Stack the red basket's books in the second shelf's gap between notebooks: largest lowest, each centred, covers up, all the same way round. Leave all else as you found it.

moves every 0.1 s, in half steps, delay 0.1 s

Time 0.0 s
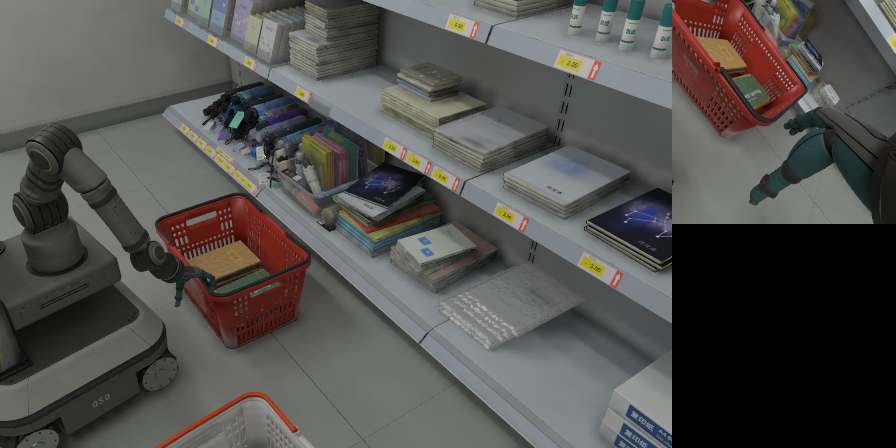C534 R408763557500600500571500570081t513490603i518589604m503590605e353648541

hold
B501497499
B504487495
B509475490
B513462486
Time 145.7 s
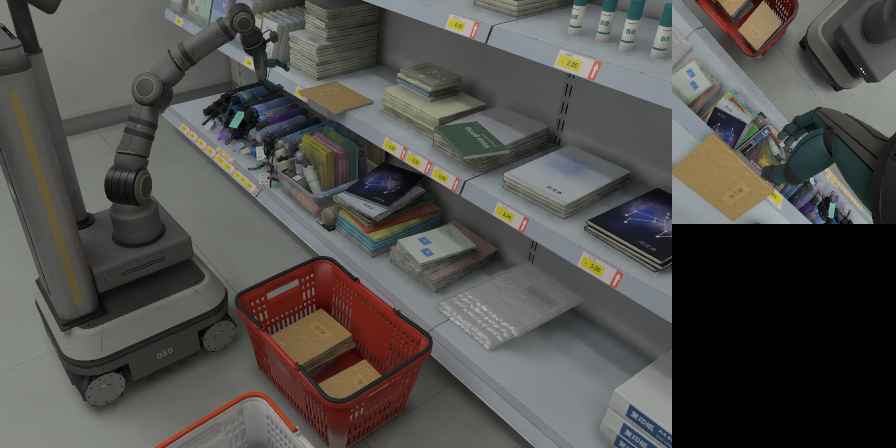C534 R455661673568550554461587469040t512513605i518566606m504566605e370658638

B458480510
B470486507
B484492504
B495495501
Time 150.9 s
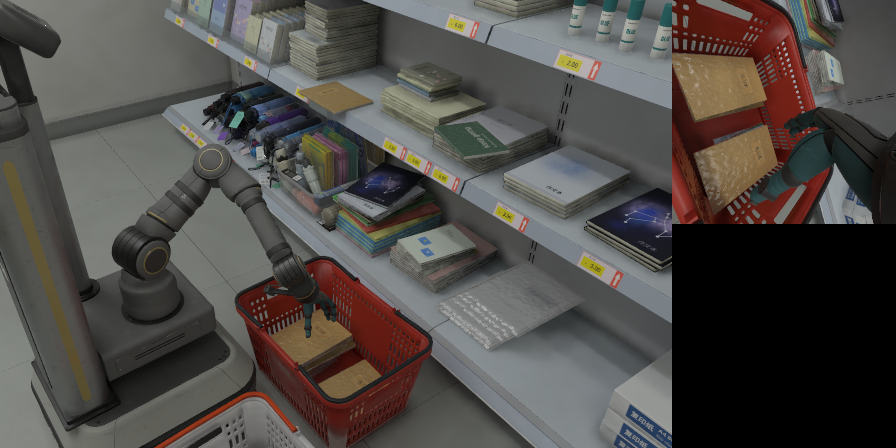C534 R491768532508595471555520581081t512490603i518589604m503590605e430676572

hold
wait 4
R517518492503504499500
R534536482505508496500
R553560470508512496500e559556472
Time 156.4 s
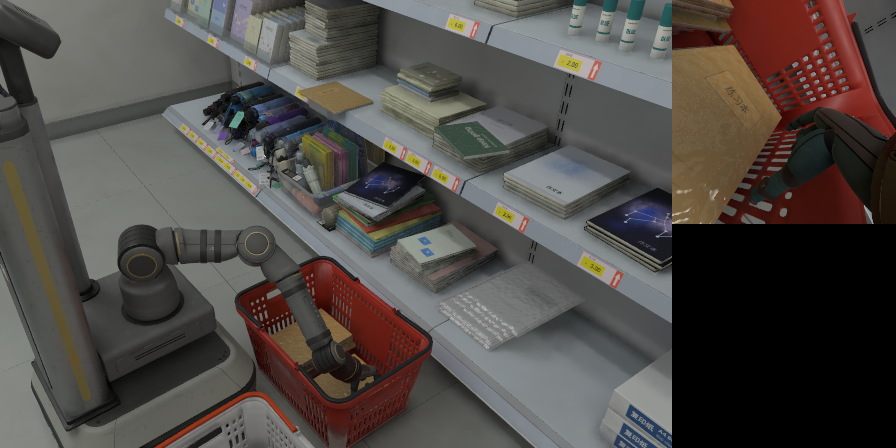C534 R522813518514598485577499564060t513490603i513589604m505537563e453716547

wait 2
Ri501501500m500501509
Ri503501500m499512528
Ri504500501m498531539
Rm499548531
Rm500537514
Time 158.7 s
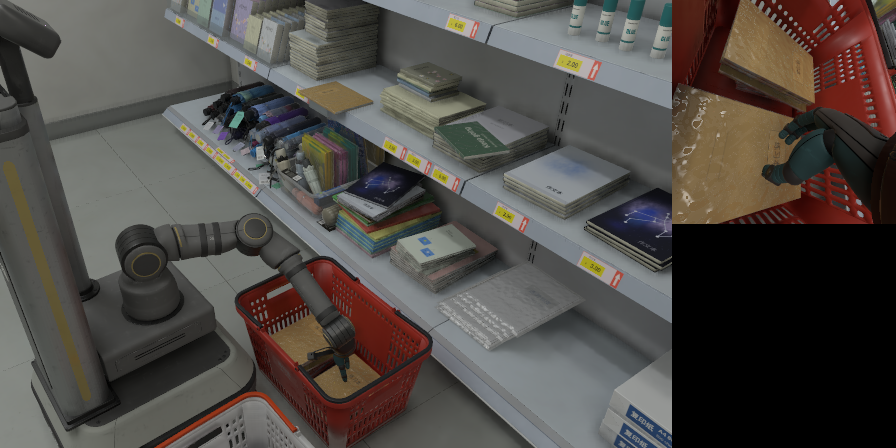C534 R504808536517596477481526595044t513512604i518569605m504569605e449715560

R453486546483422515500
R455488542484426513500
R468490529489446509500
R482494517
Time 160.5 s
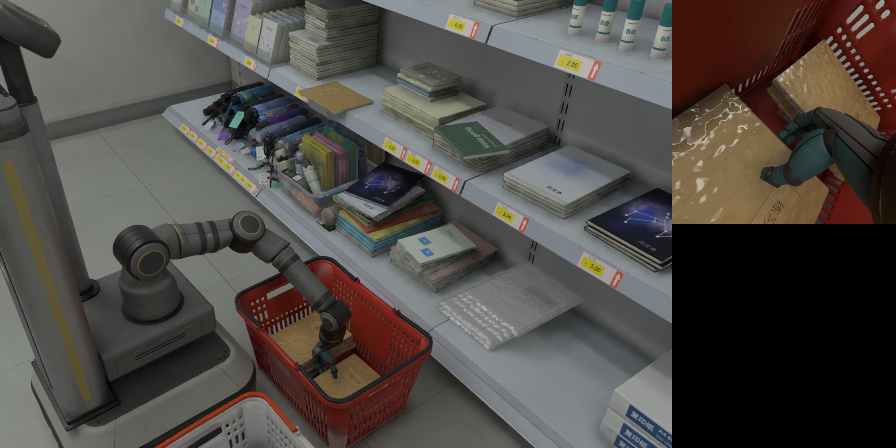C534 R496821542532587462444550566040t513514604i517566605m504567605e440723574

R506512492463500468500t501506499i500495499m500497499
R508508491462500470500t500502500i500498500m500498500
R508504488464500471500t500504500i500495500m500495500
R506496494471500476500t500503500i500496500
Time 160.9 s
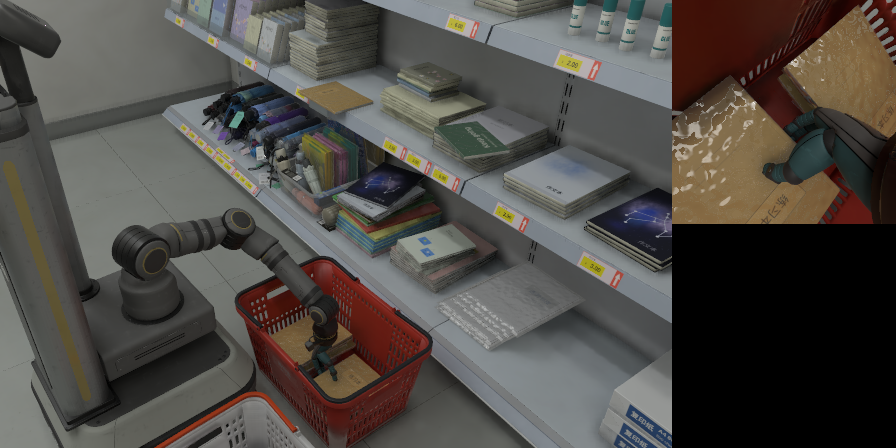C534 R497822540545571446454571554034t513516604i517563605m504564605e432727581

R501488498479500481500i500495500m500495500
R498482503486500486500t500503500i500496500m500495500
R497476505488500489500t500503500i500496500m500495500
R498474503488500489500t500503500i500501500m500495500
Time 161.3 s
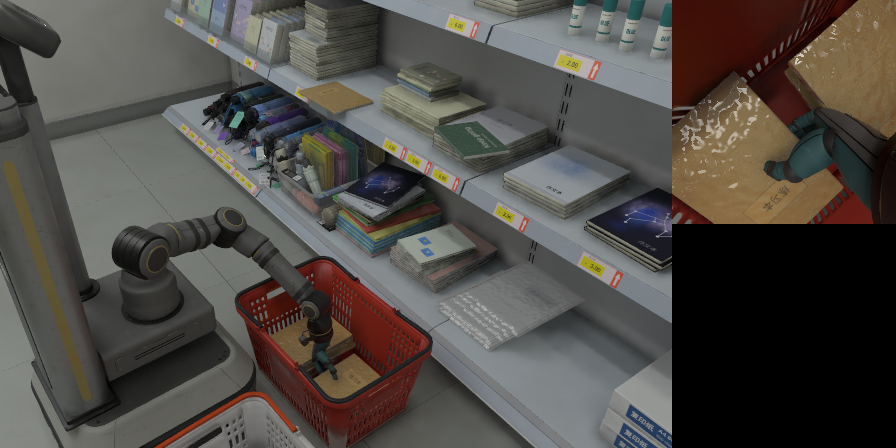C534 R498820539551561440460579547026t513520604i517559605m504559605e426728585

R499472502489500491500t500503500m500495500
R499472502489500491500t500503500m499500500
R499472502488500492500t500503500m500501500
R500480500492500494500t500503500
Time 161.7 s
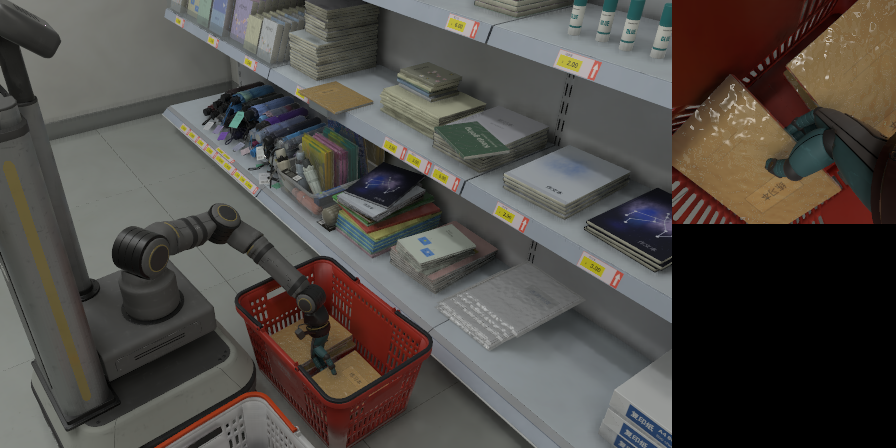C534 R497816540554555436465584542023t513523604i517560605m503557606e423727588

R500488500t499503500
Rm500498499
Rt500503499i500496499m500496498
Rt501509497i500492498m500494498
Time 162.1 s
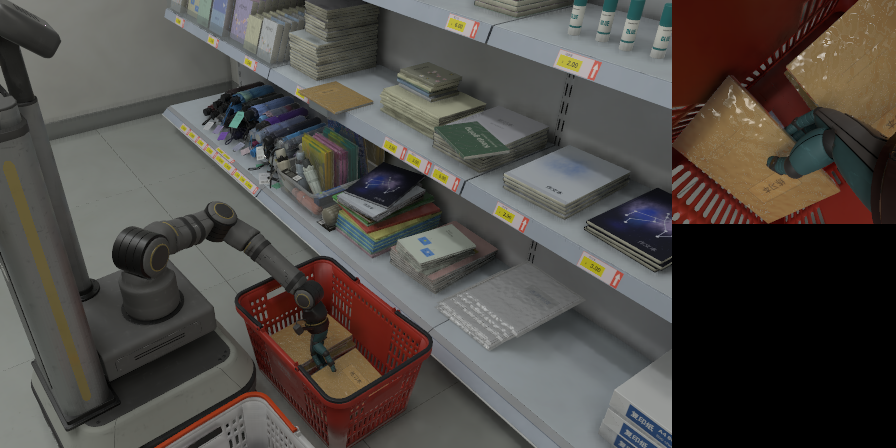C534 R497813540555552435467586539019t513526604i517559605m504557605e421727589

Rt502516494i500488497m500492497
Rt502515494i500490497
Rt501511496i500492498m500494499
Ri500492497m500494498
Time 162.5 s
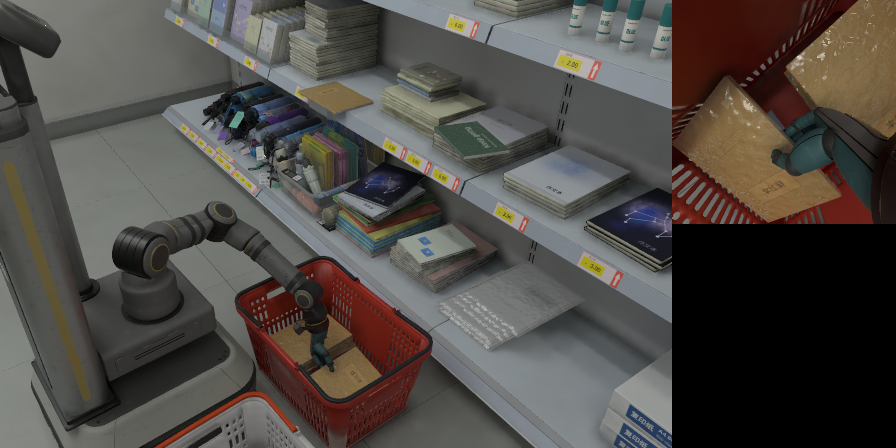C534 R497814540555552435466586539004t514535602i518552604m503552604e421727589

Rt501510496i499491497
Rt501512496m500493498
Rt501512495i499491497
hold
Rt502513494i500490497m501492497
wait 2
R501486498498500499500
R503470495497500498500
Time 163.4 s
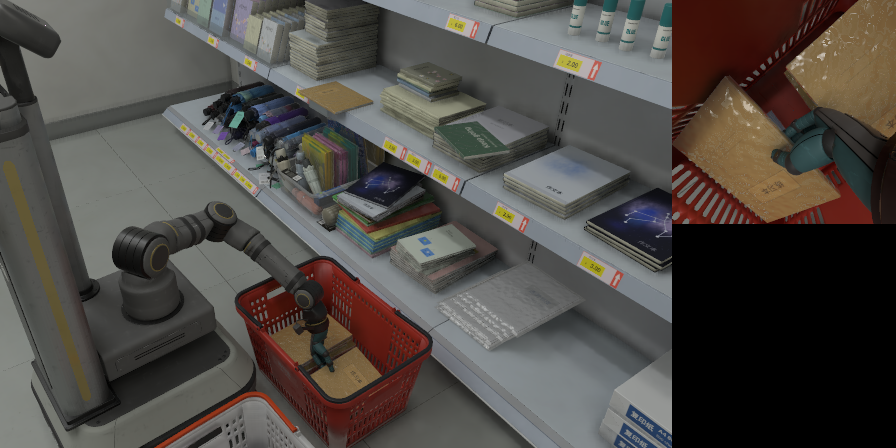C534 R497813540555552435466586539004t514535602i517552604m504552605e421727589

R506454492
R508444488495500497500
R508430491
R504416493e482464517
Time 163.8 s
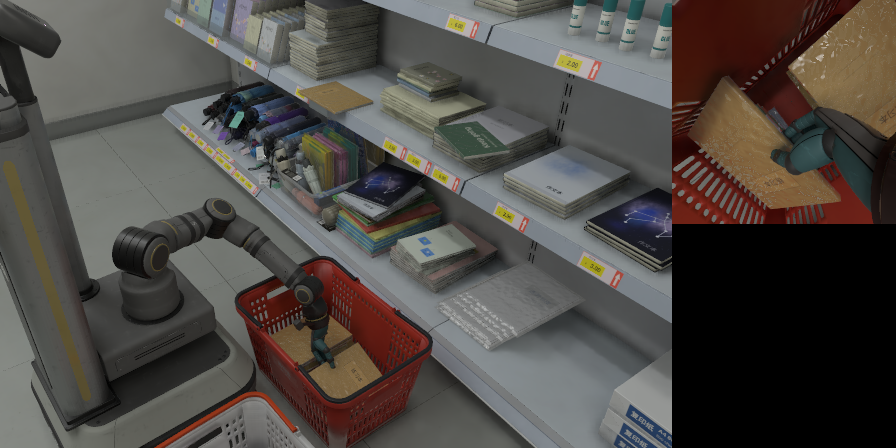C534 R499805538556549434468587537004t514534602i517551604m504550604e420723591

R502398501
R497382505497500498500t500515493m500495498
R493364510496502495500
R488348514494504494500
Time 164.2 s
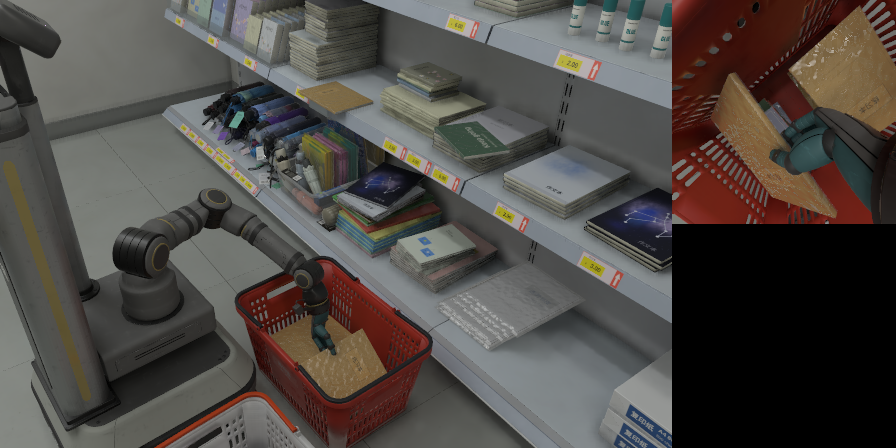C534 R498788539557548433469588536004t515534603i517551604m504549604e416715594

R486336522493502493500e441442523
R481330528492498494500
R481330540492486494500
R480332549493476496500
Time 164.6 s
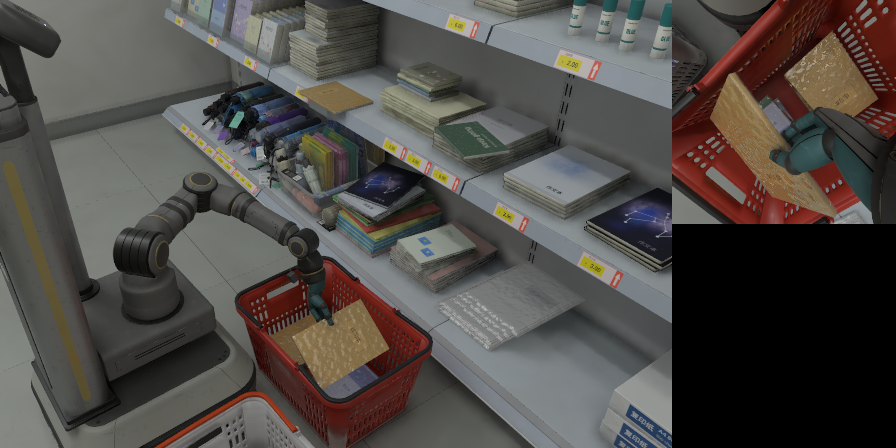C534 R496765542559544432471590534004t515534603i517551604m504549604e407704597

R479336561495462497500
R478340569497452498500
R478346577498444499500t499515493i500491497
R479348582497436501500e426432482
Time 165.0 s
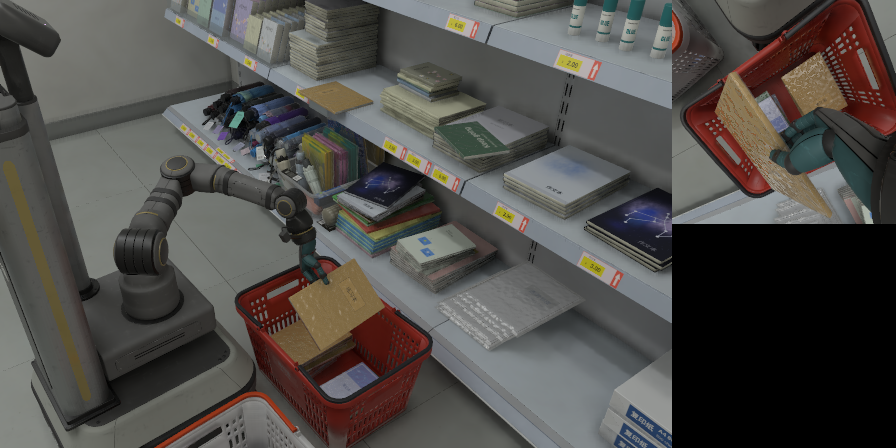C534 R493739552572542445467591525004t515534603i517551604m504550604e394692597

R480352585499432502500
R480352588499428502500
R482352589500428500500
R482352589500426500500
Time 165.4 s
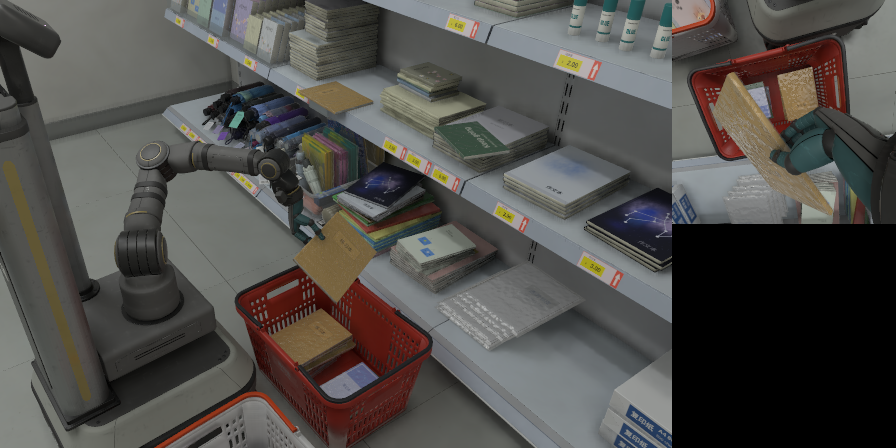C534 R490713569588543479458590509004t514534603i517551604m504550604e385681592

R484354590500426500500
R484352590500426500500
R485354588500426500500
R486354587500426500500
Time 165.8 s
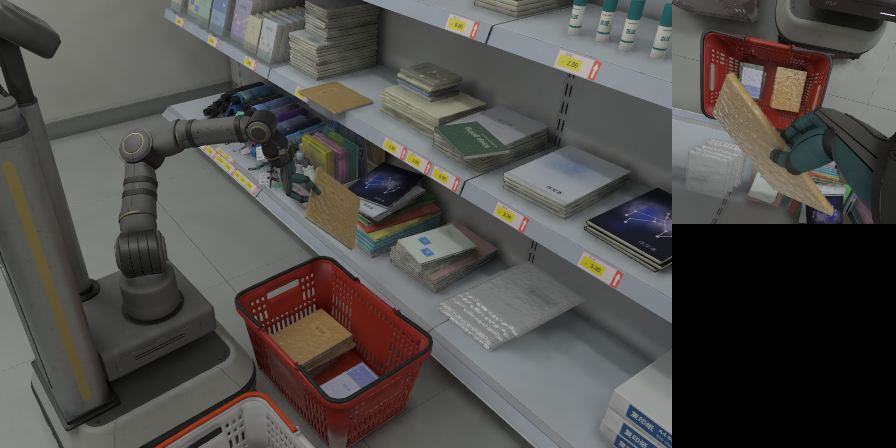C534 R487690584589543515457590492004t514534603i517551604m504550604e382669584

R487364580500430500500
R489374574500436500500t498515493m500495498
R492390567502444501500
R494408556502454501500
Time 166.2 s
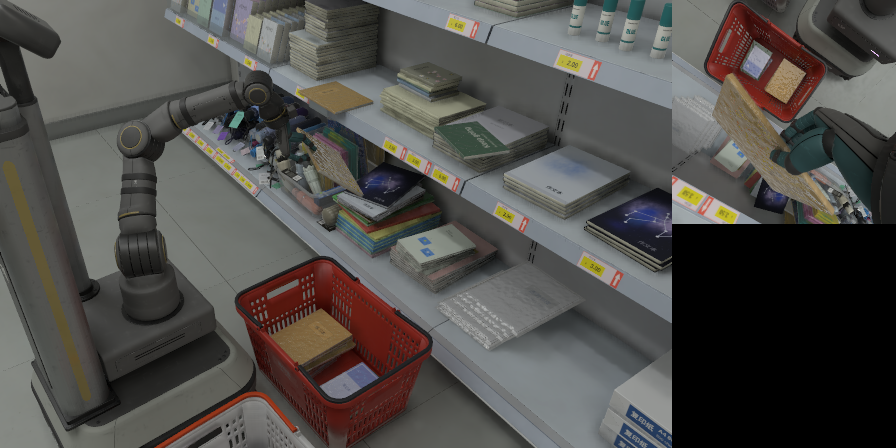C534 R485672597579544543462590478004t514534603i517551604m503550604e388661576

R496438536503470499500
R498464518
R500486507
hold
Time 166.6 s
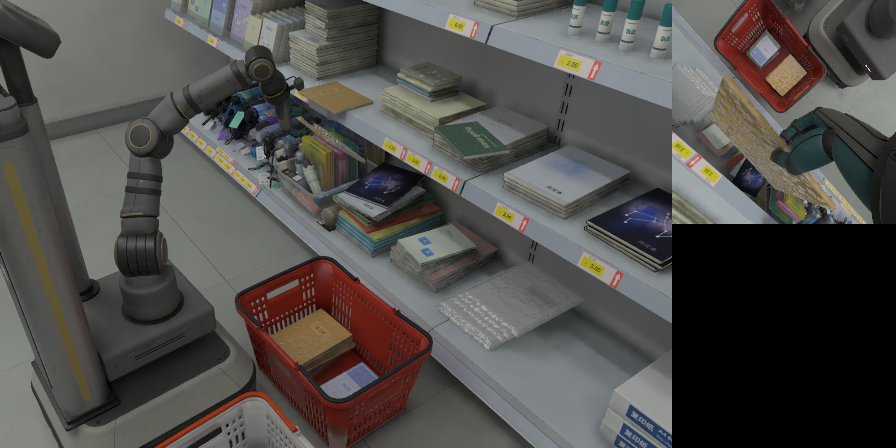C534 R484662603570544556465590472004t513534603i517551604m503551605e393658572

hold
hold
hold
B500506499
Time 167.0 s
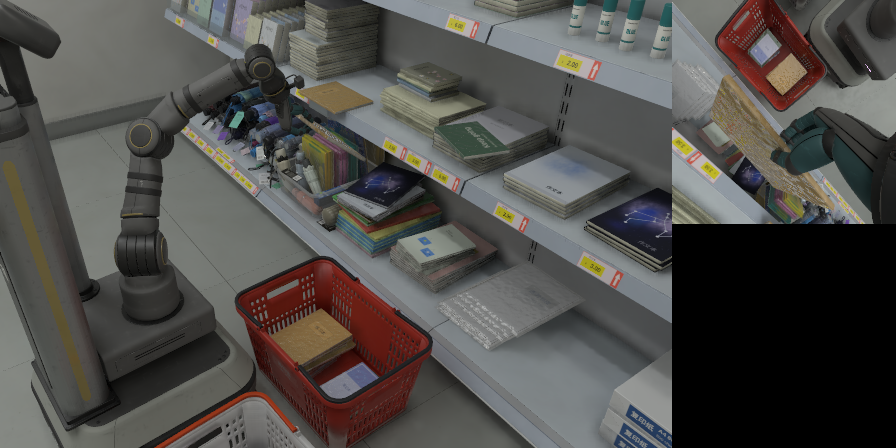C534 R484662603570544556466590473004t513534603i517551604m503551605e393658572

B501517498
B502530497
B503541496
B503550495
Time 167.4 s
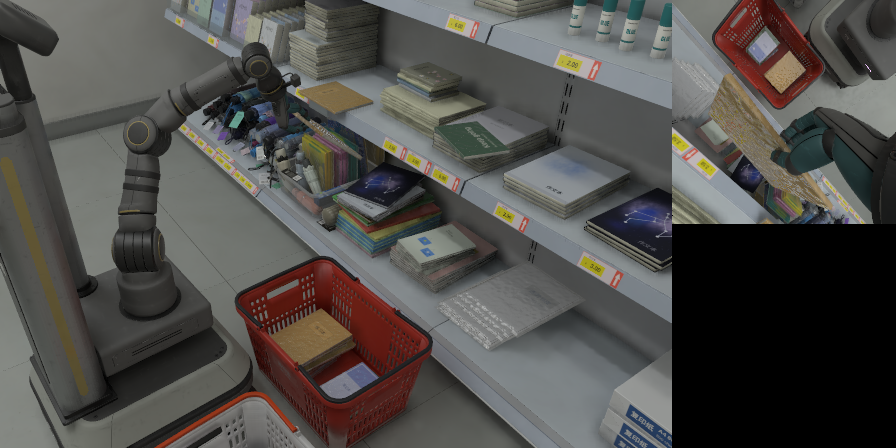C534 R480662609571544555465590473004t513534603i517551604m503551605e387658581

B503558494
B504563493
B504566493
B504567493
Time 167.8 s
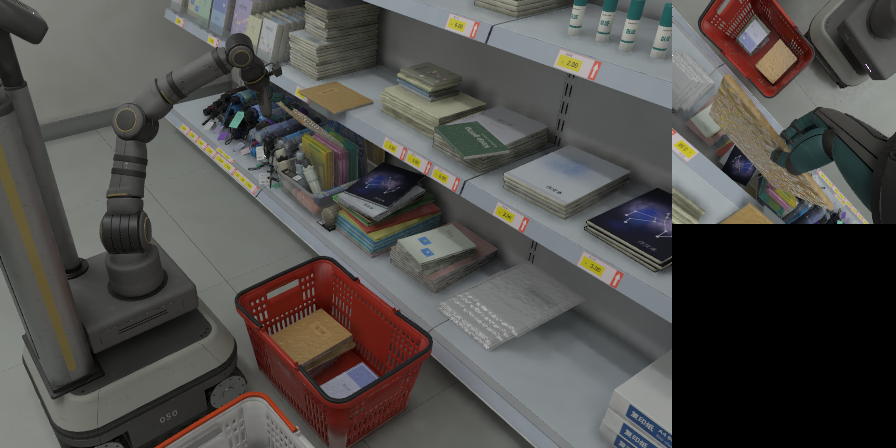C534 R465662630572544554465590474004t513534603i517551604m503551605e373658602

B504565493
B504561494
B503554495
B503545495
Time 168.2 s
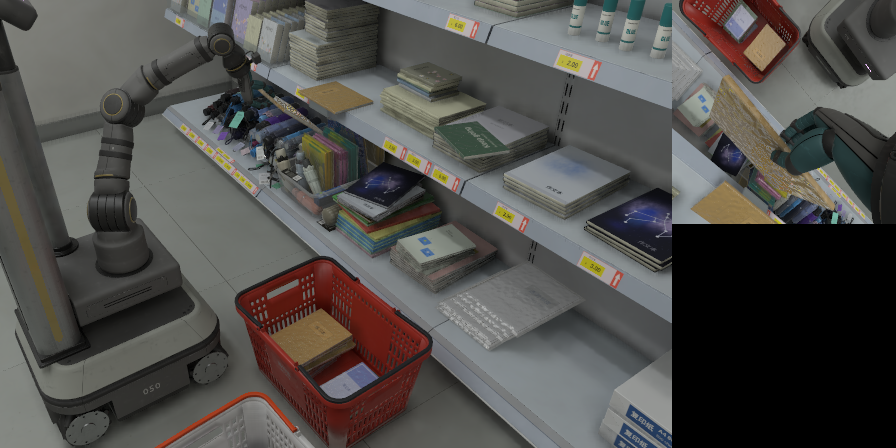C534 R452662650573544552464590474004t513534603i517551604m503551605e360658624

B502535496
B502523497
B501511499
Rt500516493
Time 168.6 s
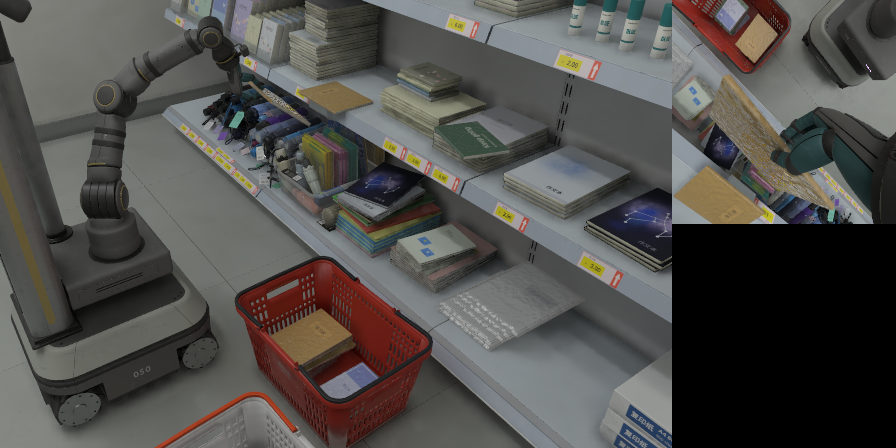C534 R447662658573544552464590475004t513534603i517551604m503551605e354658632

hold
hold
hold
B502501500
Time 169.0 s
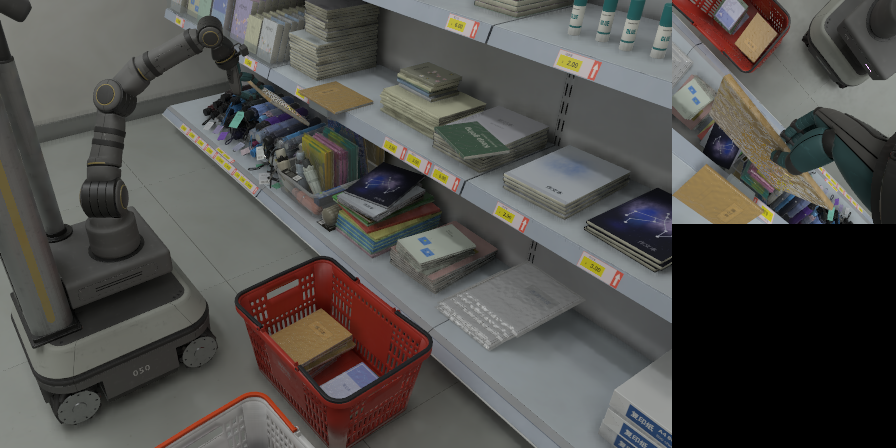C534 R447662658573544552464590475004t513534603i517551604m503551605e354658632

B511504500
B526510500
B540515500
B549519499
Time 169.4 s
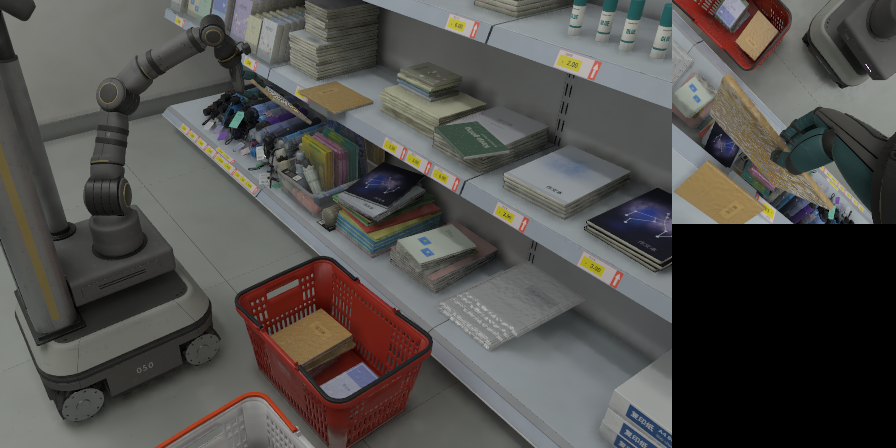C534 R452662666573544552464590475005t513534603i517551604m503551605e360658641

B553520499
B552519499
B545516500
B533513500
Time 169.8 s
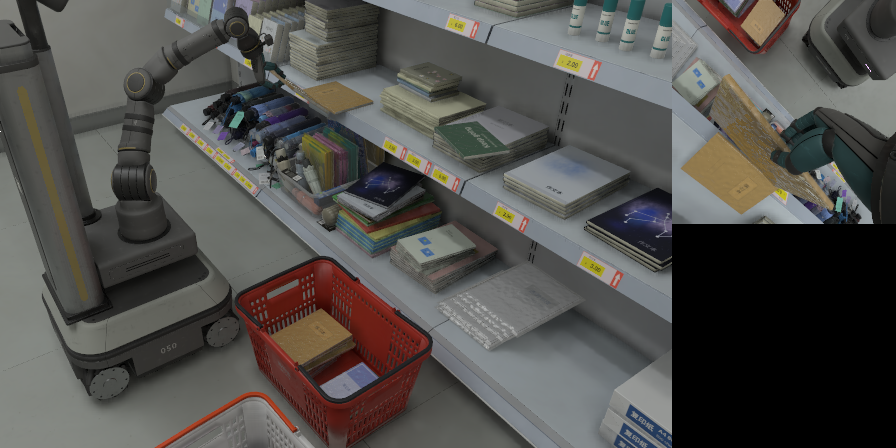C534 R465662685573544552464590475004t513534603i517551604m503551605e373658660

B518507500
hold
hold
hold
